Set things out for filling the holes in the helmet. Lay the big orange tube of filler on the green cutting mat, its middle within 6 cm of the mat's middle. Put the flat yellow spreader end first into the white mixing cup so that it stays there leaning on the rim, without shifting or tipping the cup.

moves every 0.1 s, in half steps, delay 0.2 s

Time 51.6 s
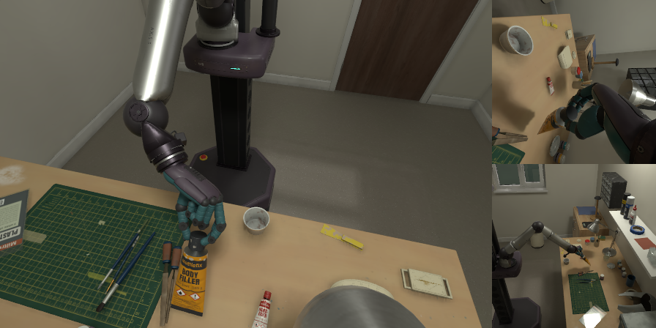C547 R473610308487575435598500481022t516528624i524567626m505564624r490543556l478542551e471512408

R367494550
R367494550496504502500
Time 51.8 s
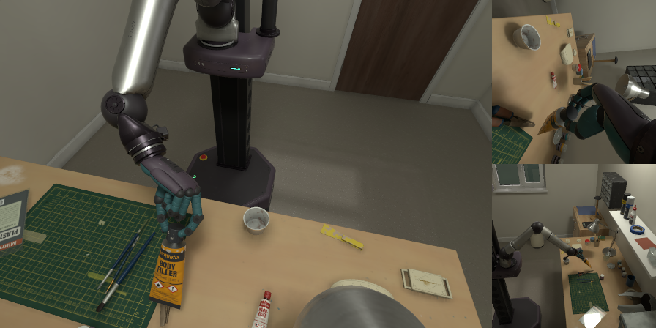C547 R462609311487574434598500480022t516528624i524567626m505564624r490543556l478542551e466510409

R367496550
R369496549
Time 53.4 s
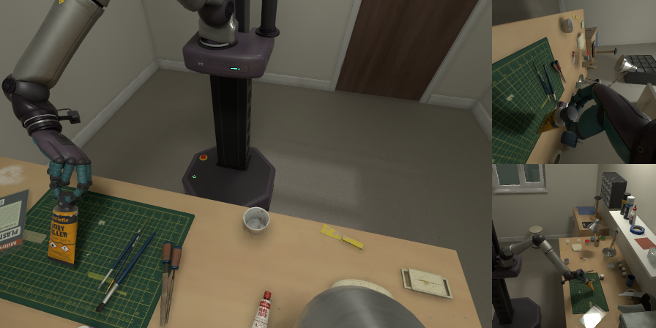C547 R401615333483571432597500476022t514528624i524567625m505564625r490543556l478542551e436519414

hold
R503496501
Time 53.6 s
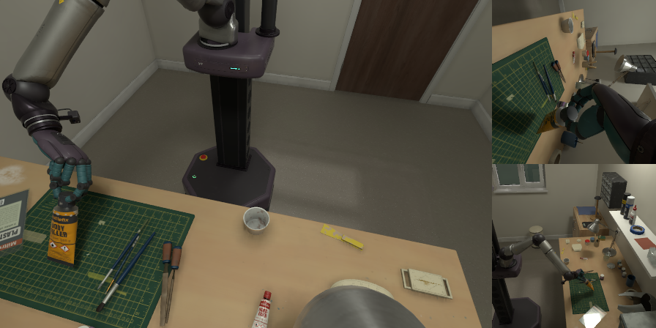C547 R401615333483571432597500476022t514528624i524567625m505564625r490543556l478542551e436519414

hold
hold
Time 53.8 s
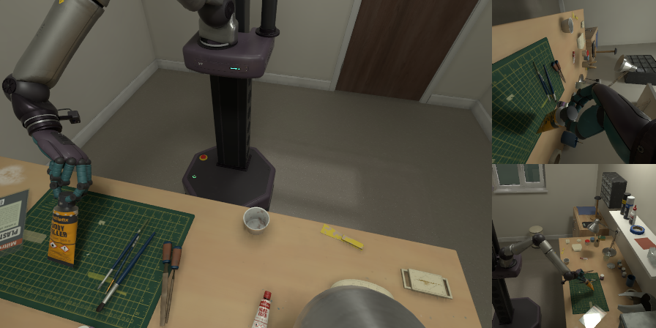C547 R401615333483571432597500476022t515528624i524567625m505564624r490543556l478542551e436519414

hold
hold
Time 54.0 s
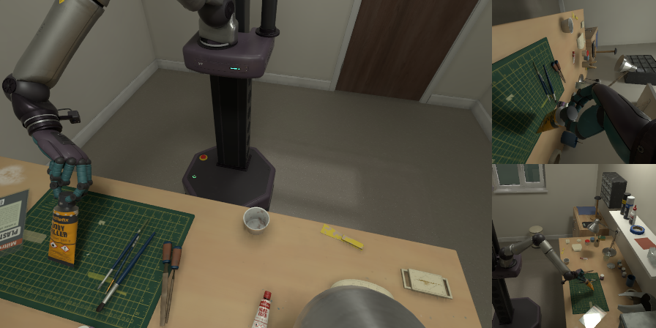C547 R401614333483571432597501476022t515528624i524567625m505564624r490543556l478542551e436519414

hold
R501514497497500499500
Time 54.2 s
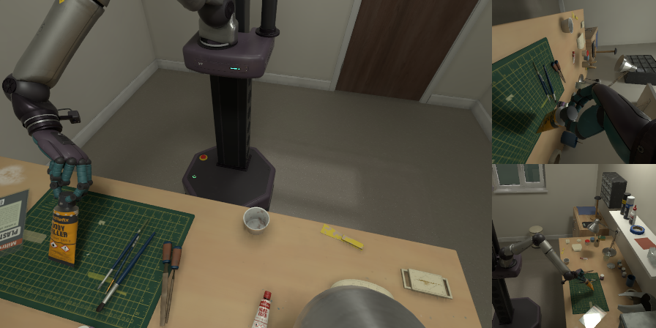C547 R401614333483571432597501476022t515528624i524567625m505564624r490543556l478542551e436519414

R500534494
R500556496
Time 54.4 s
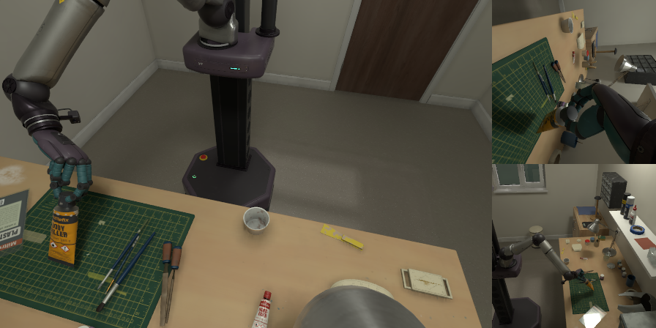C547 R401614333483571432597500476022t515528624i524567625m505564624r490543556l478542551e436519414

R503568501
R507572517
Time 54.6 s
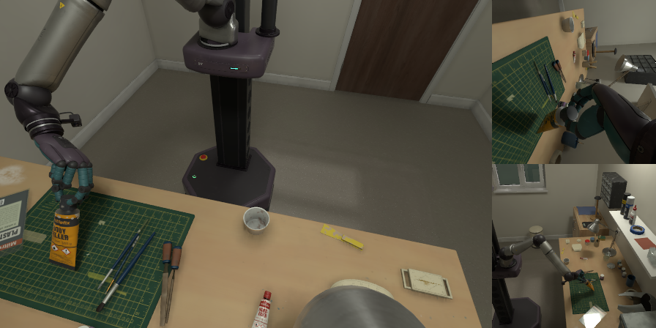C547 R401618332483571431597500476022t515528624i524567625m505564624r490543556l478542551e435521413

R509572531
R511572541
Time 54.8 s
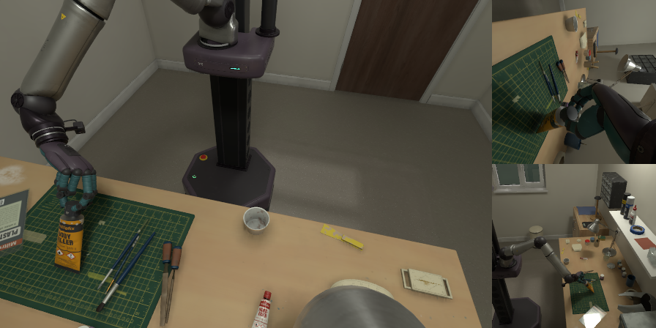C547 R401623332483571431597500476022t515528624i524567625m505564624r490543556l478542551e434524412

R512568543i497483494m501492497
R510566539
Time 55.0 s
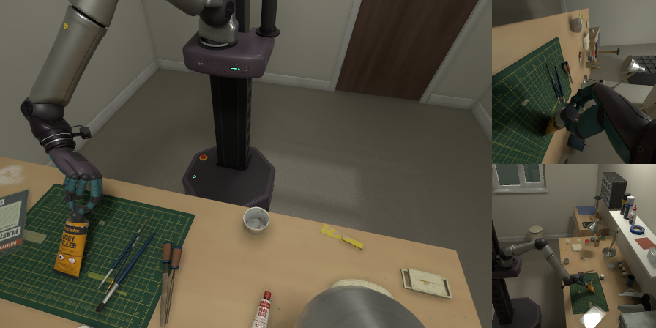C547 R402629334483571431597500476022t516528624i524567625m505563624r490543556l478542551e432527411

R510562533t501519494i497486496m501496499
R506554526t500518494i497487496
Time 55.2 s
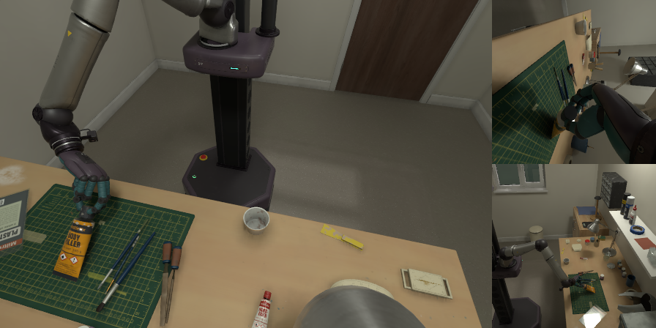C547 R402633337483570431597500476022t516528624i524567625m505563624r490543556l478542551e431529411

R507548521m501497500
R504536516e485522500
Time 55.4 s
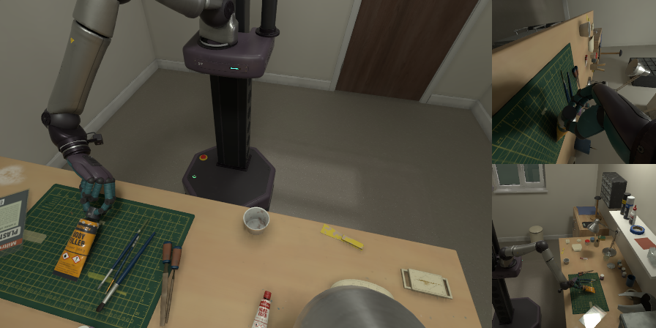C547 R403639340483570431597500476023t517527624i524567625m506564624r490543556l478542551e429531410

R504528514
R502516510t501519494i498485495m500494498
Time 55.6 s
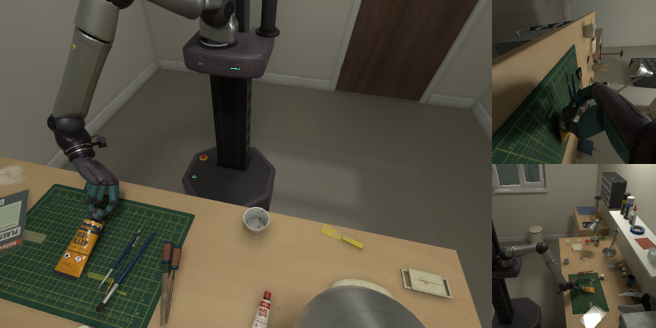C547 R404644342483570431597500476024t516527624i524568625m506564624r490543556l478542551e428534410

Rt501518495i498486496m500495498
R503504503502500499500t502518495
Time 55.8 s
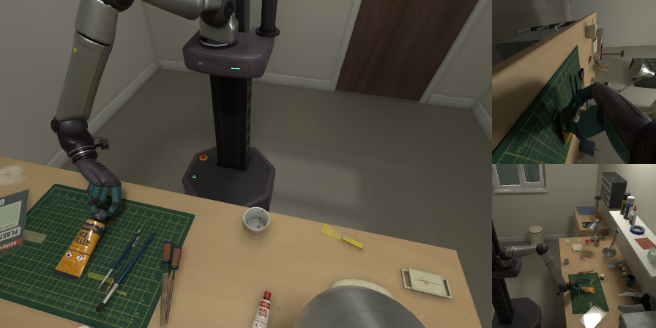C547 R404646342483570431597500476024t515528624i523568625m507565625r490543556l478542551e427535410

hold
hold
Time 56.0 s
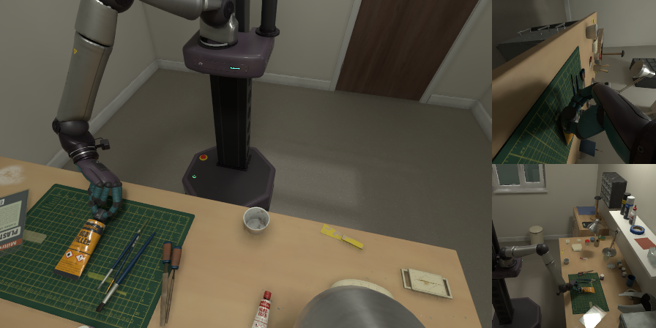C547 R404647343483570431597500476024t515527624i523567625m507565624r490543556l478542551e427536410

hold
R501498502
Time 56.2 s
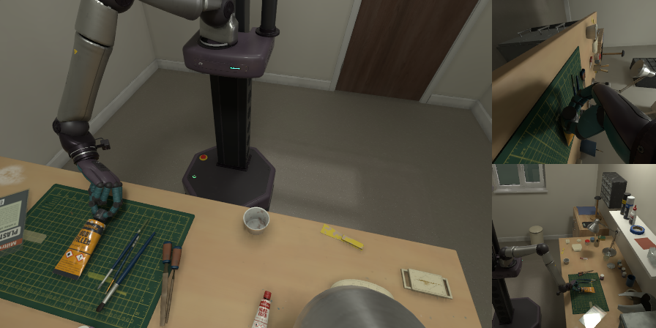C547 R404647343483570431597500476024t515527624i523567625m507565624r490543556l478542551e427536410

Rt502514496i499490497m500496499
Rt501505499i500497499m500499500
Rt500499500i500501500m500501500
Rt500497500i500503500m500503500
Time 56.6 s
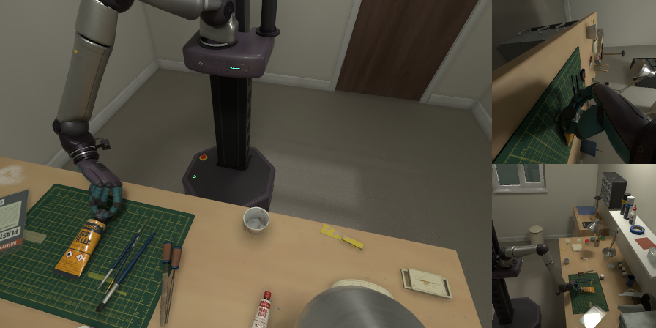C547 R404647343483571431597500476024t515527624i523567625m507565624r490543556l478542551e427536410

Rt500495500i499505500m500506500
Rt500489500i500510500m500512501r500498504l501498504
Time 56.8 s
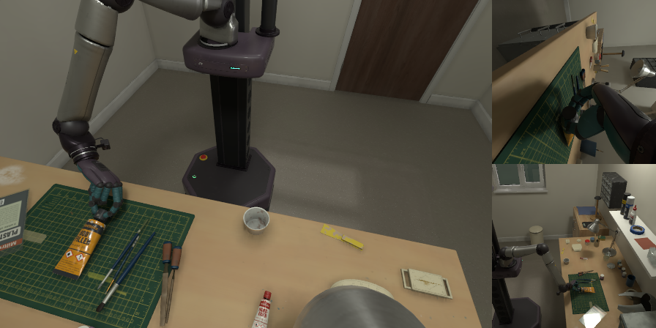C547 R404647343483571431597500476025t515526624i523568626m507565624r490543556l478542551e427536410

Rt500492500i500507500l500499503
Rr500498507l501498505
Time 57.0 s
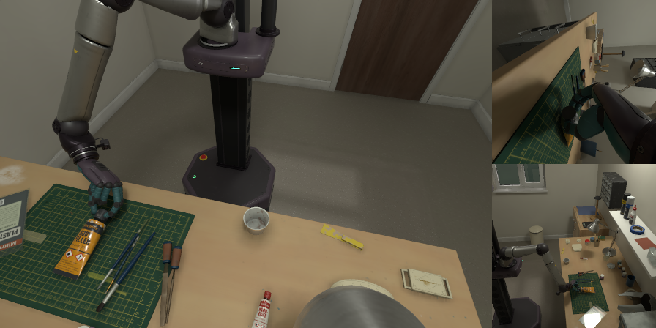C547 R404647343483571431597500476031t515524624i523571626m507568624r490543556l478542551e427536410

Rr500499504l500500503
Rr500500504l500500503
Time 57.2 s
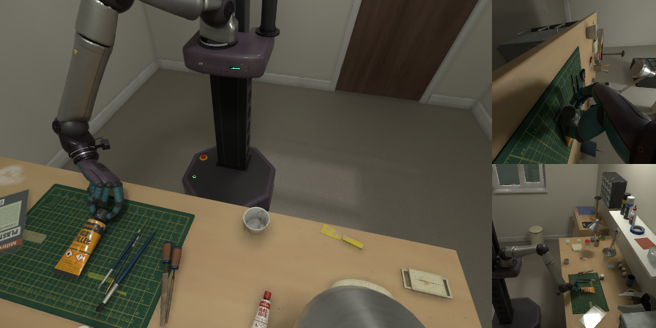C547 R404647343483571431597500476045t515517624i523577626m507576625r490542559l478540554e427536410

R501496502r500500502l500500502
R503484507r500500502
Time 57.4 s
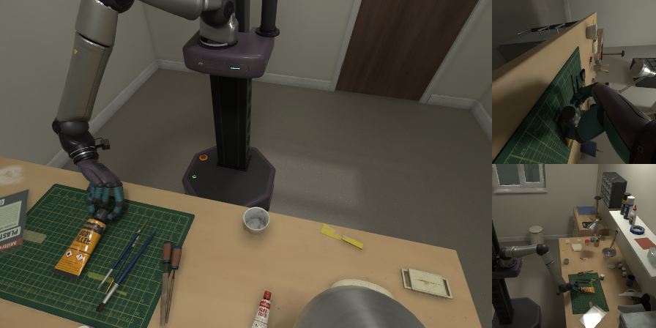C547 R404647343483571431597500476047t515516624i523578626m507578625r490541562l478540556e427536410

R504470514r500500502l501500501
R507452521l501500501
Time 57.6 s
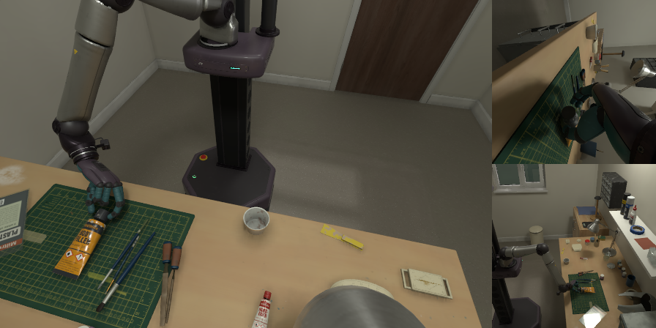C547 R404647343483571431597500476047t515516624i523578626m507578625r490541563l478540557e427536410

R510442524r500499501
R519434525
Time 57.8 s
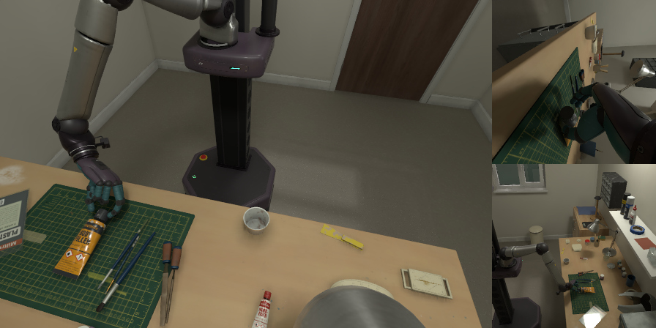C547 R404646343483571431597499476047t515515624i523578626m507578625r490541564l478540558e427534411

R526432521l500500501
R531434517
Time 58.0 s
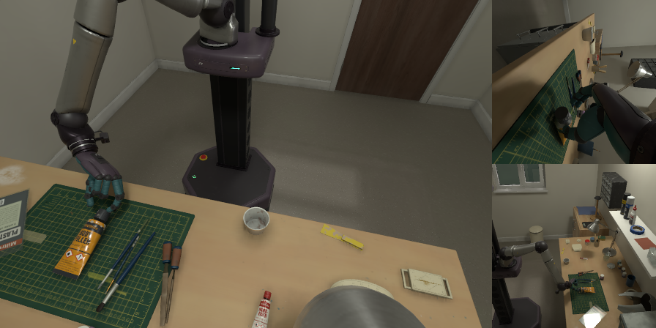C547 R405641345483571431597500476047t515515624i523578626m507578625r490541566l479540559e428530412

R529444512
R521462509
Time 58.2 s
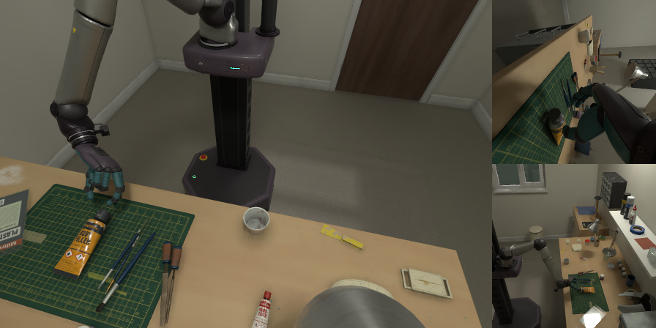C547 R407635347483571431597500476047t515515624i523578626m507578625r490540566l479539559e430524413

hold
hold
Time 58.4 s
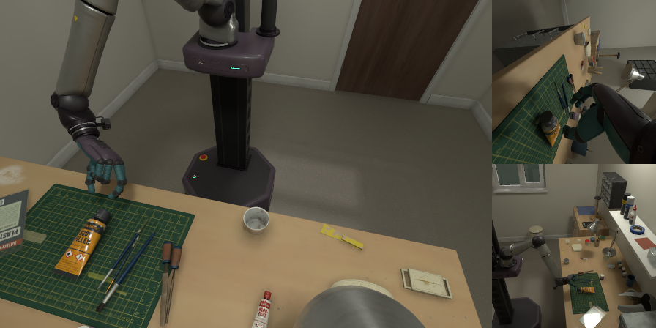C547 R409630348483571431597500476047t515515624i523578626m507578625r490540566l478540560e433520415

hold
hold
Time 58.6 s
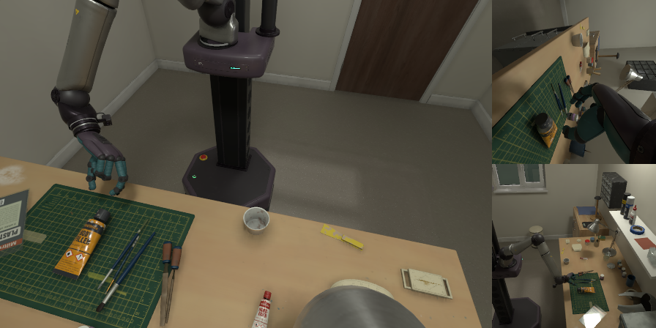C547 R410628349483571431597500476047t515515624i523578626m507578625r490540566l478540560e434518415

Ri500502500m500499500
Rt500494501i499508501m499491497
Rt500484501i496517501m498474480
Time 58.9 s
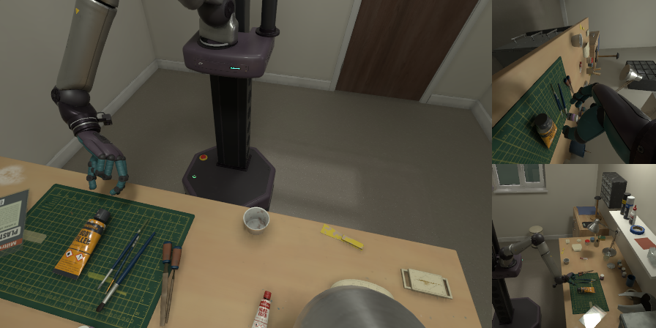C547 R410628349483571431597500476047t515515624i523578626m507578625r490540566l478540560e434517416

Rt500479500i495523499m499468460
Rt500479498i494517498m501480461
